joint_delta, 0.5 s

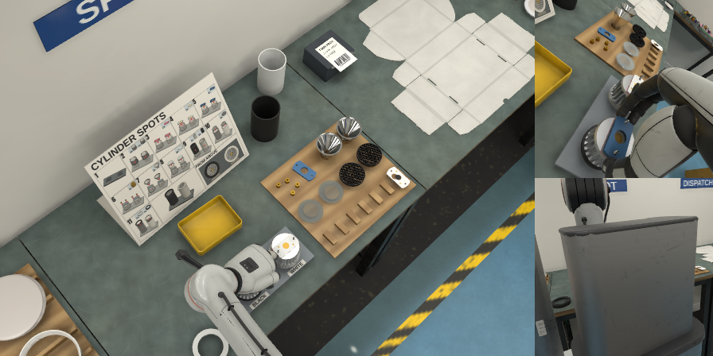R joints 14 -8 118 -62 81 73, 447 -223 93, 1 1 -100, -10 -99 -1, 66, tips 21 22 177, 33 109 178, 9 110 178, -15 60 79, -31 59 72. Torso joints 325. Base. Camera 156 124 1566, 27 -36 -89, -75 -66 4

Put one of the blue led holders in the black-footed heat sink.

R500501502500496504508t500496500i500504500m500504500r500499500l501500501
